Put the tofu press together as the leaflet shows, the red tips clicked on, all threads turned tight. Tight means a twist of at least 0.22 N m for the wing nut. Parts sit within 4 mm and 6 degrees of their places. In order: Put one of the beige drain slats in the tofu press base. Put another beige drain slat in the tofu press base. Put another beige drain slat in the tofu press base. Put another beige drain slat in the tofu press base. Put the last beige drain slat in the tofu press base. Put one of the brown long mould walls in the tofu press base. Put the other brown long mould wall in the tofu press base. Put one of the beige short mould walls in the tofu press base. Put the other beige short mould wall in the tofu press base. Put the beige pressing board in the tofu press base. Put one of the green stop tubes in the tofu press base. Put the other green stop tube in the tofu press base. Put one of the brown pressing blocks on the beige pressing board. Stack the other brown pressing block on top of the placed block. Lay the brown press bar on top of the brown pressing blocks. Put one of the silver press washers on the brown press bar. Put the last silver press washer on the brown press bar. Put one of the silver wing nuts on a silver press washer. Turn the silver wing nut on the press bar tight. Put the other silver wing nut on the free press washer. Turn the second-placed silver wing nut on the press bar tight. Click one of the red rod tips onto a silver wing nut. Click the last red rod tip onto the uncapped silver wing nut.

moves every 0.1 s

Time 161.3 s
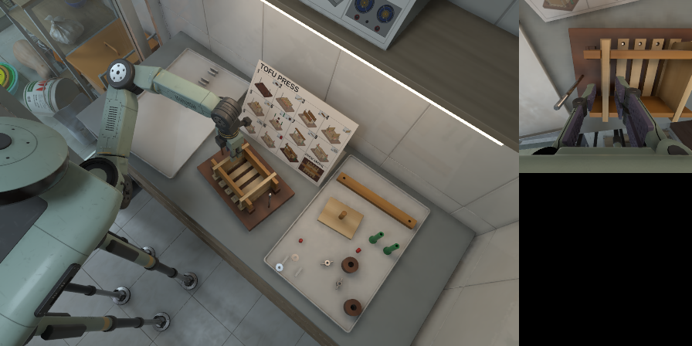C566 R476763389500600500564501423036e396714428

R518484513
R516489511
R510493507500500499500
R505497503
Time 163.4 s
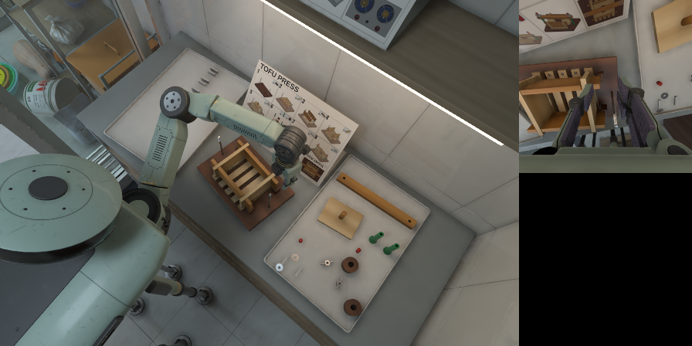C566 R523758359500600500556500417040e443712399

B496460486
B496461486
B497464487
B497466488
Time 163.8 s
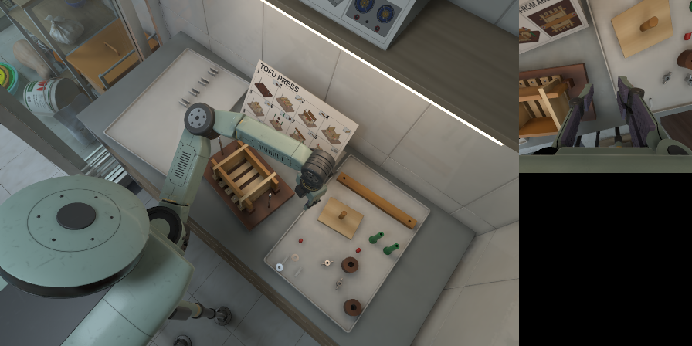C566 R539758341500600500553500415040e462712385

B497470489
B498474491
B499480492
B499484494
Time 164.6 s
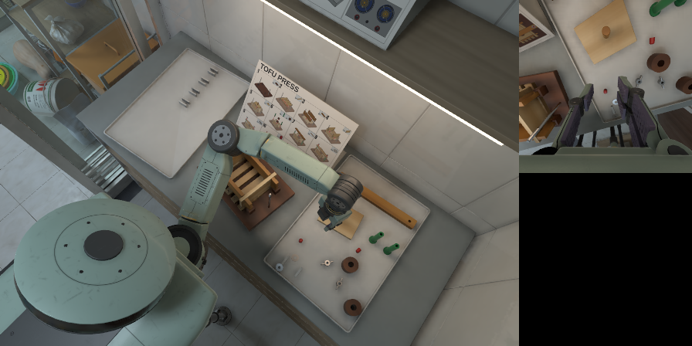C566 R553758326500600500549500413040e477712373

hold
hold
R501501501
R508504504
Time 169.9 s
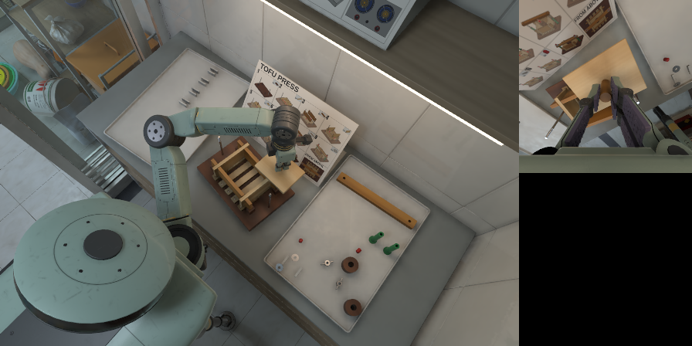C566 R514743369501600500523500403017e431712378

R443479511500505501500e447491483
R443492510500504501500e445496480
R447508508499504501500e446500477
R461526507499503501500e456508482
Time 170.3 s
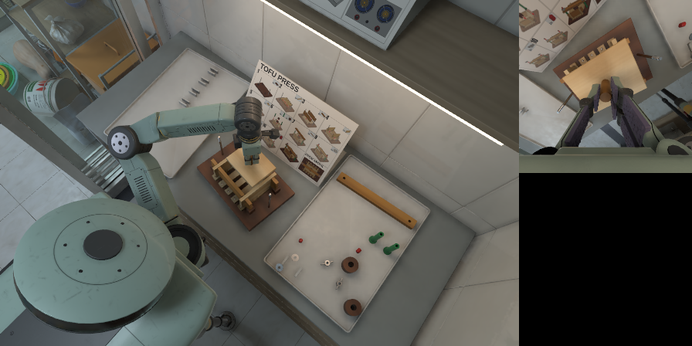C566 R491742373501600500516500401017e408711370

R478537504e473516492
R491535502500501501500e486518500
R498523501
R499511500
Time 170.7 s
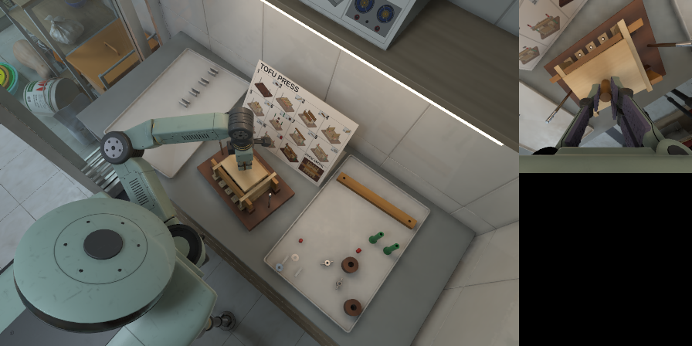C566 R487755373500600500515500401017e400718368

hold
hold
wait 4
R500501499
R500503499499499500500
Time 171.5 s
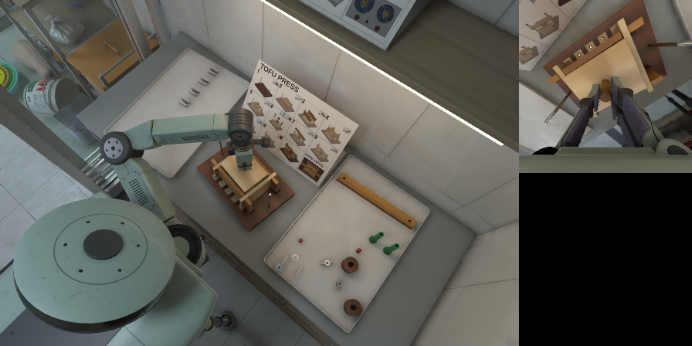C566 R487756373500600500515500401017e400718368

R500505500
R500505500
R500505500
R500505500
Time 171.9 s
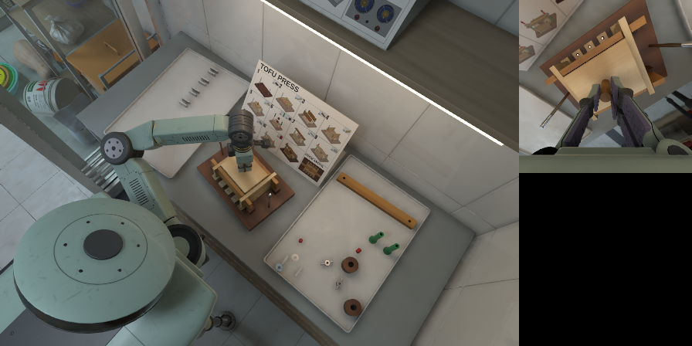C566 R487758373500600499516499401017e400719368

R500503500
R500501500
hold
hold
R500508500
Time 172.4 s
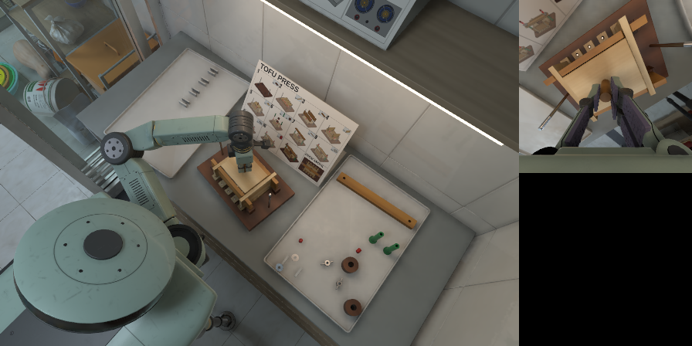C566 R487759373500600499516499401017e400720368

R500518500
R500524500
R500525500
R500523500
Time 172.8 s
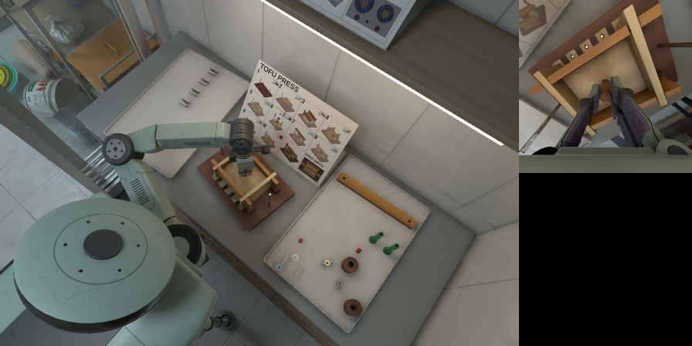C566 R487770373500600499516499401017e399724369

R500519500
R500512500
R500506499
R500502499
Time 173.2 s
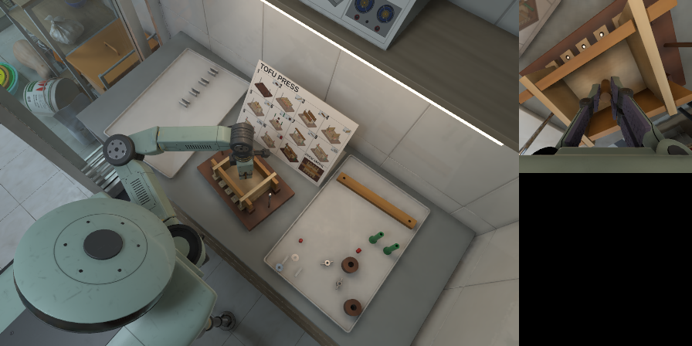C566 R487775373500600499516499401017e398727370

R500501500
hold
hold
R500501500499500500511
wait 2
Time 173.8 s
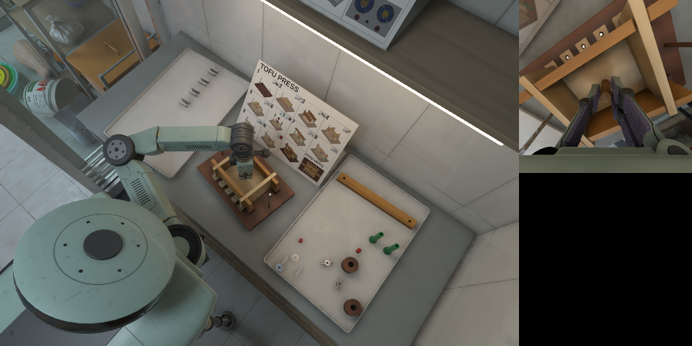C566 R487775373500600499516499401021e398727370

hold
hold
hold
R500494500
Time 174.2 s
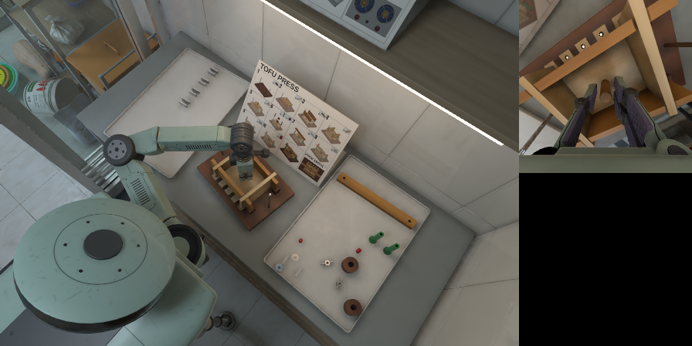C566 R487775373500600499516499401028e398727370

R500485500501500500500
R505474497501500500512
R514463493
R529467486
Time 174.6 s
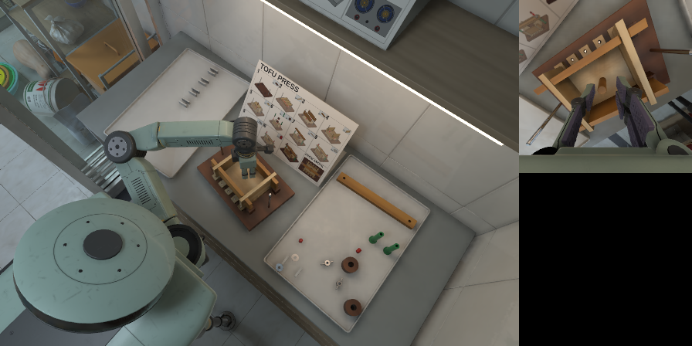C566 R491762371500600500516500401039e401721370

R544482479
R554496474
R557501472
R557502471
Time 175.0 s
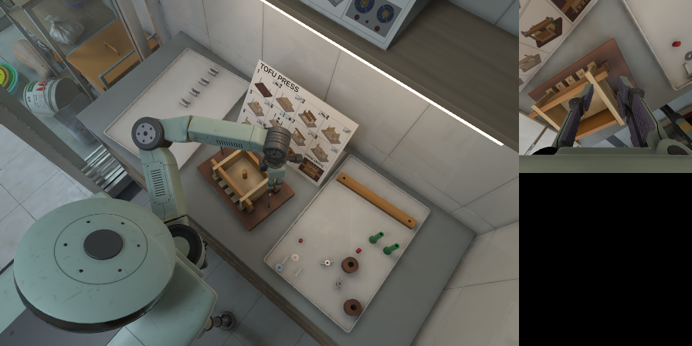C566 R514760360499600500516500401040e423712376

R557503471e563497510
R558503472e566508509
R557503472e564505502
R556503472e562499494
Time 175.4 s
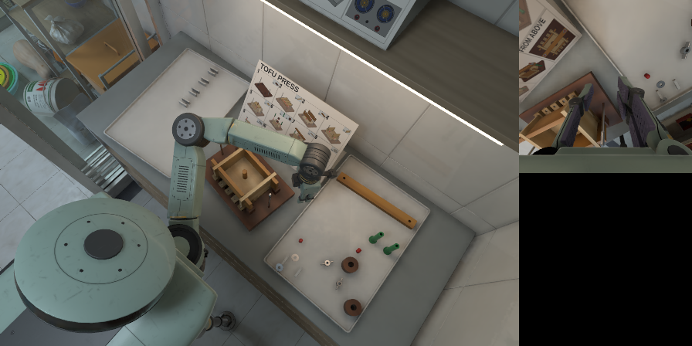C566 R539761348499600499516500401040e452712379

R556503472
R556504473
R558503473
R558503472
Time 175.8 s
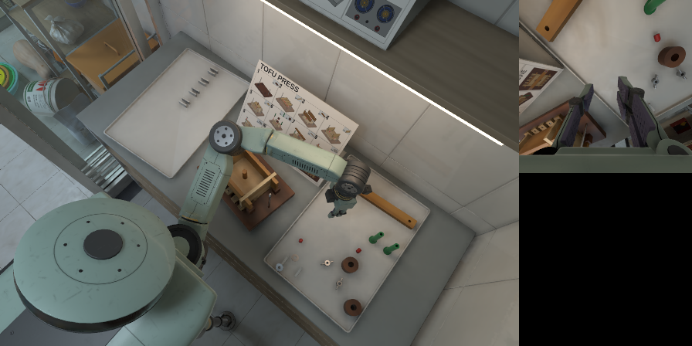C566 R563762336499600499516499401040e478711372

R556503472
R558503472
R558503472
R553504474
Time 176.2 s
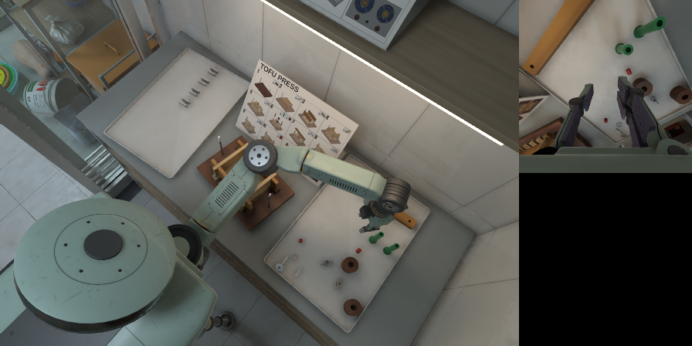C566 R588763324499600499516499401040e502713358

R549504477
R537507483
R521513490
R508514498
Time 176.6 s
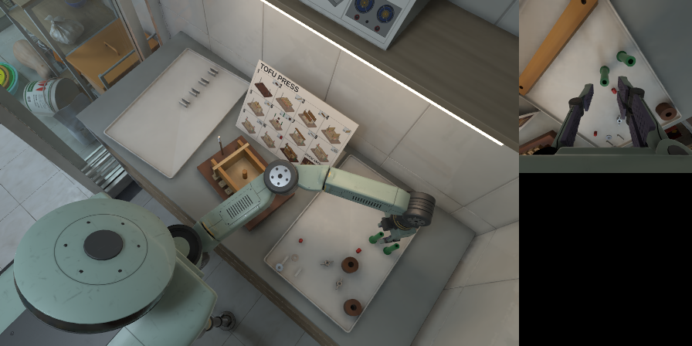C566 R601767317499600499516500401040e516717344

hold
R501502501501501499500
hold
hold
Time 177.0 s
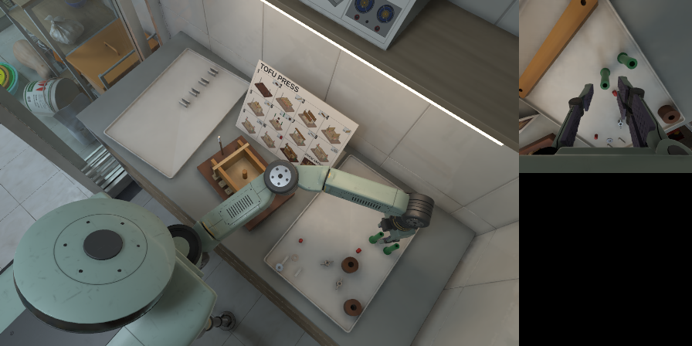C566 R602768318500600500515500401040e516718344

hold
hold
R500508500
R500516501
R500522501
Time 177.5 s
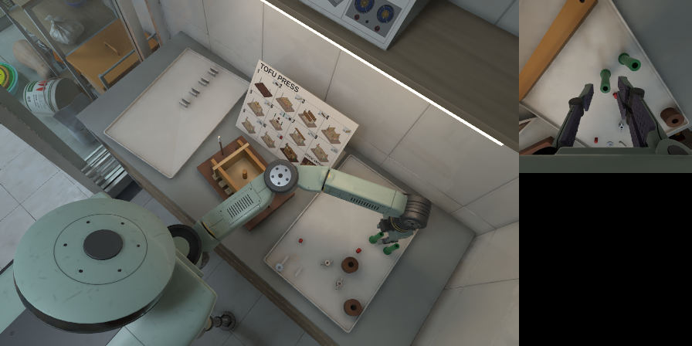C566 R602772318500600500515500401040e516720345

R500523500
R500521500
R500516501
R500510500
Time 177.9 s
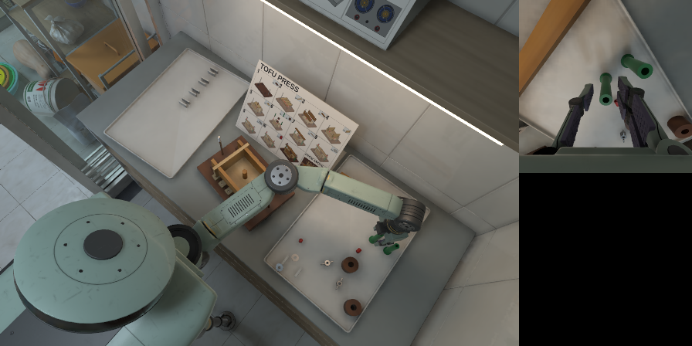C566 R602781318500600500515500401040e516723347

hold
hold
R500499500500500500470
hold
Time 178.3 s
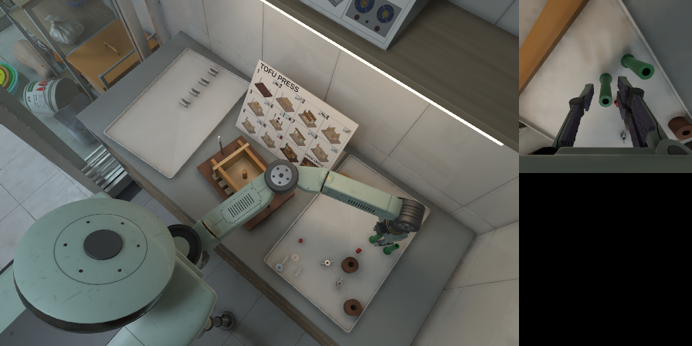C566 R602781318500600500515500401037e516724347

hold
hold
hold
hold
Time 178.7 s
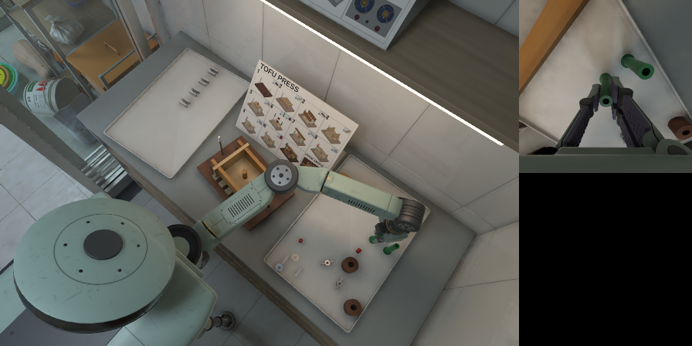C566 R602781318500600500515500401016e516724347

hold
hold
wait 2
R499490501
R495480503
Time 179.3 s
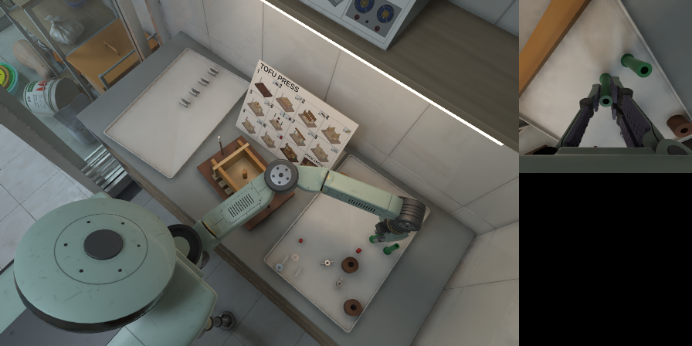C566 R602779318500600500515500401016e516723347

R480478512
R465481522
R454482529
R449484531
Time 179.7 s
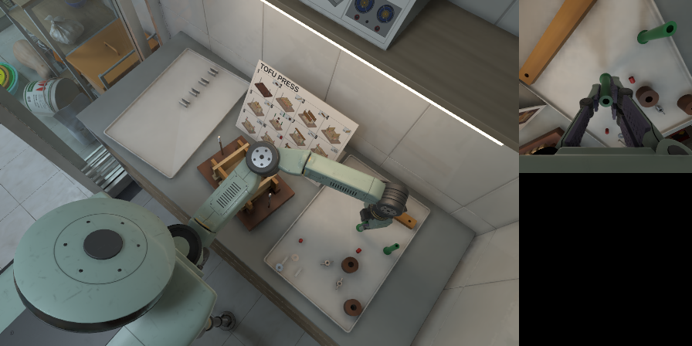C566 R585769328501600501515501401016e503716358

R447485532
R447485533
R446484533
R445484533e444495523
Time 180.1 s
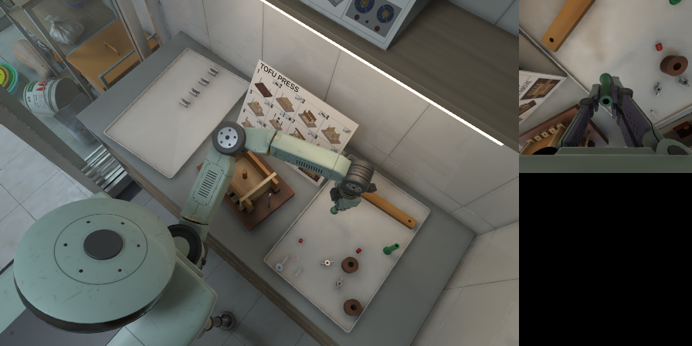C566 R562763342501600501515500401016e480711371

R445484533
R446485533
R447485533
R447485532
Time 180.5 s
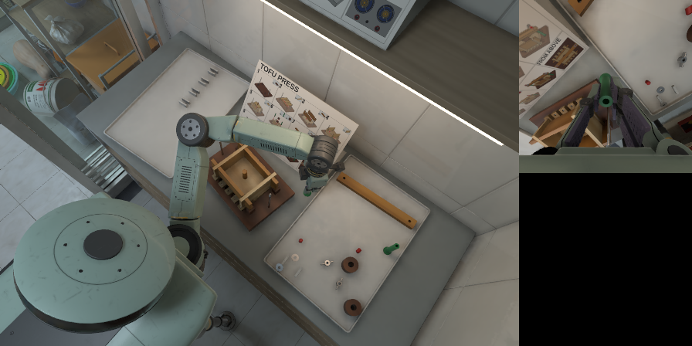C566 R539756355501600501515500401016e455710377

R447484533
R446484533
R445484533
R445485533
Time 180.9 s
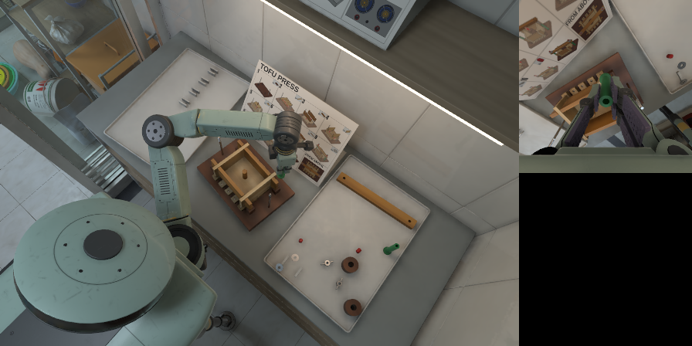C566 R516749369501600501515500401016e431711377

R446485533
R446484533
R447485533e456497481
R446485533e458495478
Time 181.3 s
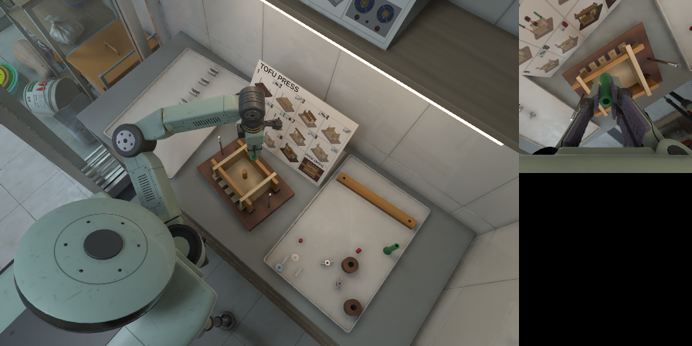C566 R492743383501600500515500401016e410713371

R446484532e463495478
R447485532e467491476
R450486531e473494479
R457490526e481500485
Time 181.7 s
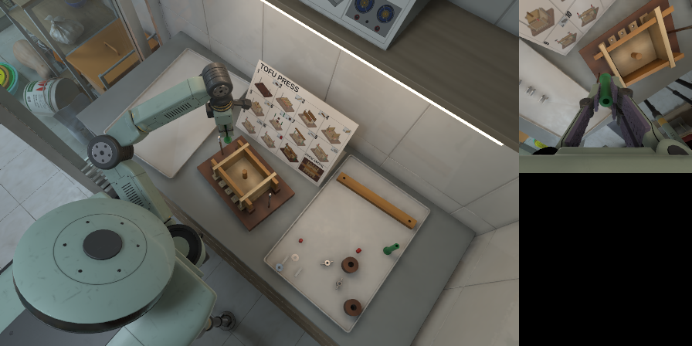C566 R470736396501600500515500401016e396710362

R472501518e486499488
R487511509e491494489
R496509503e495494493
Re498498497
